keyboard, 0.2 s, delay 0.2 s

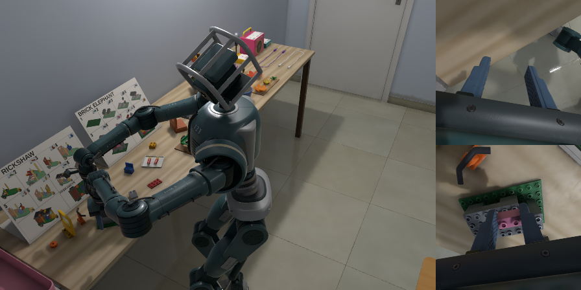R -517 1109 1178, 1 100 1, -27 -1 96, 31. L -409 1065 991, 1 100 -2, 96 0 26, 50. Base. Camera 1194, -1 59 81, 100 2 0

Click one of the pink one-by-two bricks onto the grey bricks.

R> d2 f6 x30
